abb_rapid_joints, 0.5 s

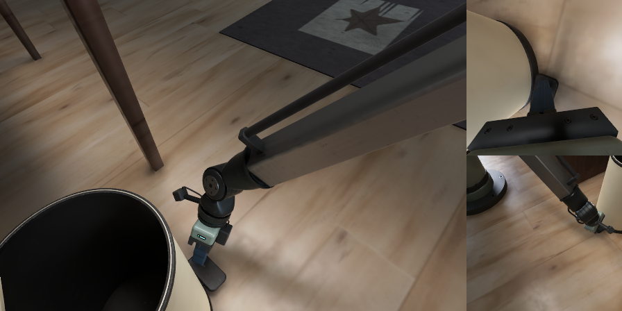R joints -30 47 316 325 43 -40 154, 772 532 37, 0 50 -87, 41 -79 -46, 0. Camera 511 609 681, 49 -41 -77, -71 -70 -8
MoveAbsJ [-30.3,47.2,316.4,324.6,42.8,-39.6,154.4], vmax, fine, tool0;
g_MoveTo 0.0;

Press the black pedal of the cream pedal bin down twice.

MoveAbsJ [-30.5,46.9,319.2,327.4,42.3,-39.0,154.5], vmax, fine, tool0;
g_MoveTo 0.4;
